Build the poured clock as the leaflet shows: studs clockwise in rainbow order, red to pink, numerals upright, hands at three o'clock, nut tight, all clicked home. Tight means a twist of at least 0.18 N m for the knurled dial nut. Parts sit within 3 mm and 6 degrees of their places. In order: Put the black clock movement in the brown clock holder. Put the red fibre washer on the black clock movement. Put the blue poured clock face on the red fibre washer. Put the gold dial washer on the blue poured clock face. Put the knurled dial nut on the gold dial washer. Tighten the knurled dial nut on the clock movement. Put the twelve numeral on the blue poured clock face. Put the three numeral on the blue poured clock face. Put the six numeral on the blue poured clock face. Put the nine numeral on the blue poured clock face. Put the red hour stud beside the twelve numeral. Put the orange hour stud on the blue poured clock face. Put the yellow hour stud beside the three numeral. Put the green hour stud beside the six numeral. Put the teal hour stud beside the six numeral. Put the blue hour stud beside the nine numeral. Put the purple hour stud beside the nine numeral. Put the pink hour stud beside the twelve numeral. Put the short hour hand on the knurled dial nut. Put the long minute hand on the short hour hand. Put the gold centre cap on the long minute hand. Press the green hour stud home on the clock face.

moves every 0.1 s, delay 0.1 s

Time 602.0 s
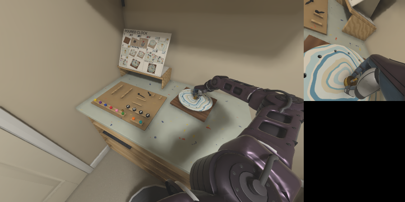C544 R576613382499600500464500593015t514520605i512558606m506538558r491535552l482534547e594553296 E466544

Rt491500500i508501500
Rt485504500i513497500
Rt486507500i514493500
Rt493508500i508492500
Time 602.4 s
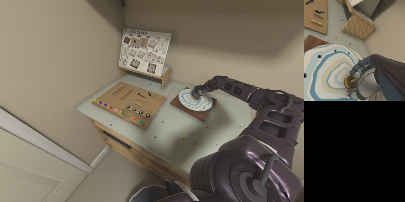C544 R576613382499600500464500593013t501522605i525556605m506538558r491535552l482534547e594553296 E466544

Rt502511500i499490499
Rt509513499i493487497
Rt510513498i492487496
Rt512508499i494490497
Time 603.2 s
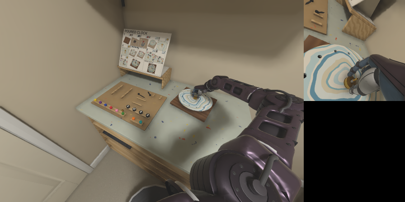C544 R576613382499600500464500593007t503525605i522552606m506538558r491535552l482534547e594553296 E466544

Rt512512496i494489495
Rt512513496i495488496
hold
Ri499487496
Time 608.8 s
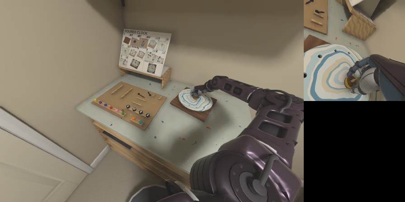C544 R576613382499600500464500593004t502528605i524550605m506538558r491535552l482534547e594553297 E466544

Rt512509497i494491496
Rt512510497i494490496
Rt512511496i494489496
Rt511513496i494489496
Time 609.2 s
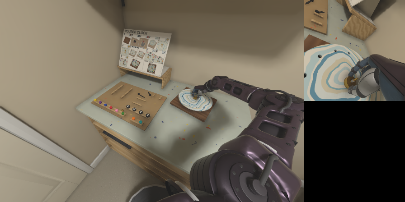C544 R576613382499600500464500593010t508524605i518553606m506538558r491535552l482534547e594553296 E466544

hold
Rt508515496
Rt502499499i498502500
Rt502496499i499505500
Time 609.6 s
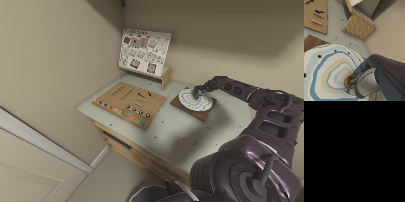C544 R576613382499600500464500593011t514523605i513555605m506538558r491535552l482534547e594553296 E466544

Rt500496499
Rt495497500i504503500
Rt488501500i510499500
Rt485505500i514495500
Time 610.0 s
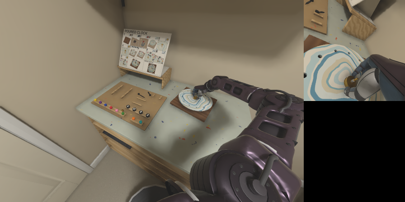C544 R576613382499600500464500593017t509519604i516559606m506538558r491535552l482534547e594553296 E466544

Rt488508500i511493500
Rt496509500i504492499
Rt505512500i497489498
Rt510514498i493487496
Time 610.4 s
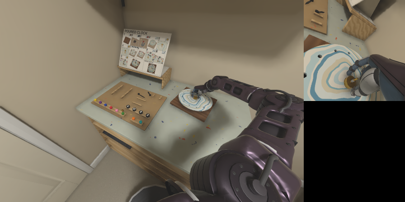C544 R576613382499600500464500593003t500529605i525550605m506538558r491535552l482534547e594553297 E466544

Rt512508499i494490497
hold
Rt511507499
Rt511509498i494490496
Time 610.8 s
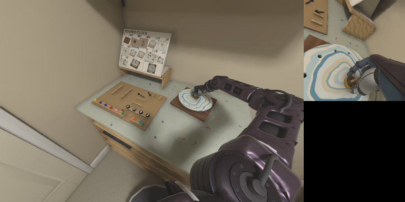C544 R576613382499600500464500593005t502527605i524551605m506538558r491535552l482534547e594553296 E466544

Rt512510497
Rt512510496i493490495
Rt512512496i494489496
Rt511513496
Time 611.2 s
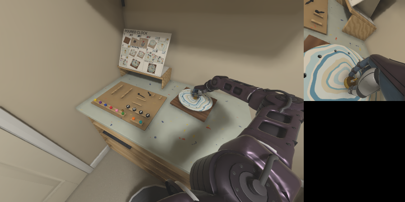C544 R576613382499600500464500593010t508524605i517554605m506538558r491535552l482534547e594553296 E466544

Rt510514496
Rt505500500i498501500
Rt503497500i498504500
Rt502496499i498505499
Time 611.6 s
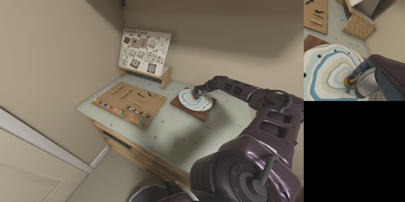C544 R576613382499600500464500593013t513522605i513557606m506538558r491535552l482534547e594553296 E466544

Rt498497499i502503499
Rt491499500i508500500
Rt486503500i513496500
Rt485507500i513493500
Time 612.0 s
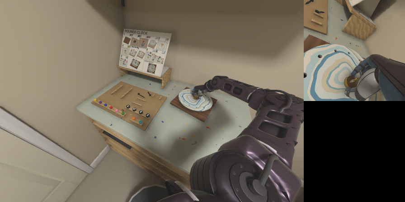C544 R576613382499600500464500593016t506520605i520558606m506538558r491535552l482534547e594553296 E466544

Rt492509500i507492500
Rt501511500i499490499
Rt509513499i493487497
Rt511513498i493487496
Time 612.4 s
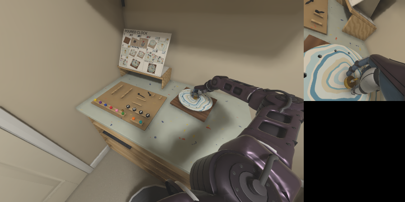C544 R576613382499600500464500593003t500529605i525550605m506538558r491535552l482534547e594553297 E466544

Rt512508499i494491497
hold
Rt512508498i494491496
Rt512509497i494490495
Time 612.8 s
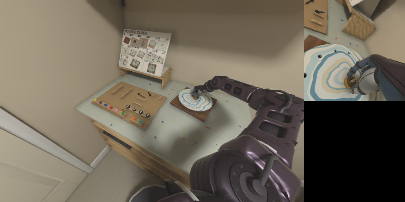C544 R576613382499600500464500593005t502527605i523551606m506538558r491535552l482534547e594553296 E466544

Rt513510496i494490495
Ri494489495
Rt512513496i495488496
hold
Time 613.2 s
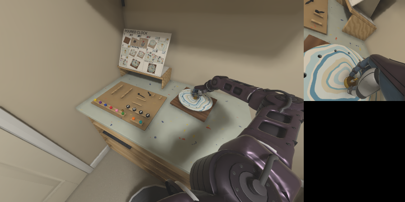C544 R576613382499600500464500593011t509523605i516554605m506538558r491535552l482534547e594553296 E466544

hold
Rt504498500i498502500
Rt503496500i498505500
Rt500496499i499504499
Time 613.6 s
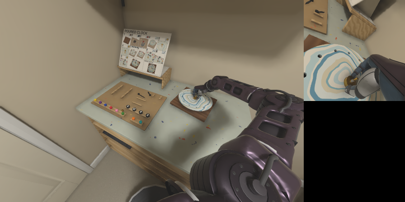C544 R576613382499600500464500593014t514521605i513557606m506538558r491535552l482534547e594553296 E466544

Rt494498499i505502499
Rt487502500i511498500
Rt485506500i514494500
Rt489508500i510493500
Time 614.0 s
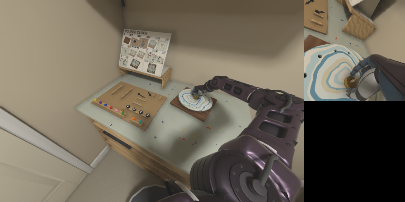C544 R576613382499600500464500593014t503521605i523557606m506538558r491535552l482534547e594553296 E466544

Rt498510500i503491499
Rt507512499i496488498
Rt511513498i493487496
Rt512508499i494490497
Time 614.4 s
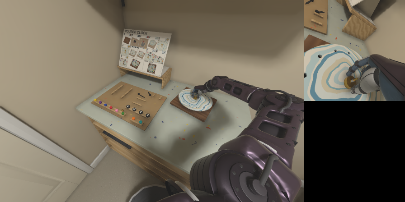C544 R576613382499600500465500593003t500529605i526550605m506538558r491535552l482534547e594553297 E466544

Ri493491497
Rt511508498i493491496
Rt511509498
Rt512510497i494490496
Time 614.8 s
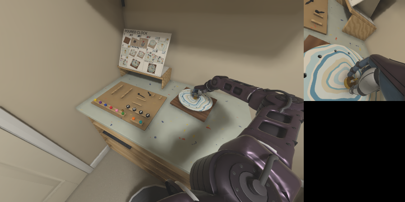C544 R576613382499600500464500593007t503526605i521552606m506538558r491535552l482534547e594553296 E466544

Rt512512496
R499500499t512513496i495489496
Rt511514496i496488496
hold
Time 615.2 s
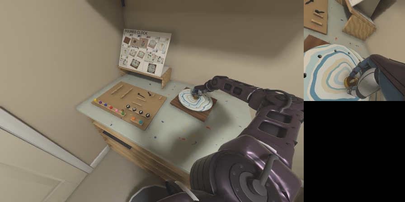C544 R576613382499600500464500593011t509523605i515554606m506538558r491535552l482534547e594553297 E466544

Rt505500500i497501500
Rt503497499i498504499
Rt502496499i499505499
Rt497498499i503503499
